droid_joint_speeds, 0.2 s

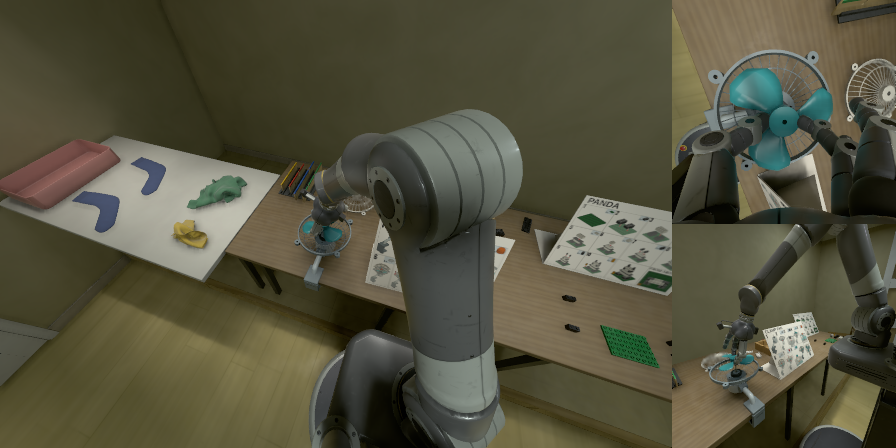R joints -51 24 -10 114 2 28 43, 486 387 187, 24 21 -95, 94 -27 18, 34, tips 0 -30 176, 30 94 176, 0 28 178, -30 94 176. Torso joints 809. Base. Camera 11 180 851, 58 20 -79, 32 -95 0

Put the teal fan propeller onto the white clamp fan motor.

[0.01, 0.01, 0.01, 0.01, 0.01, -0.02, 0.00, 0.87, 0.000, 0.000, 0.000, 0.000, 0.000, 0.000, 0.000, 0.000, 0.000, 0.000, 0.000, 0.000, 0.000, 0.000, 0.000, 0.00]
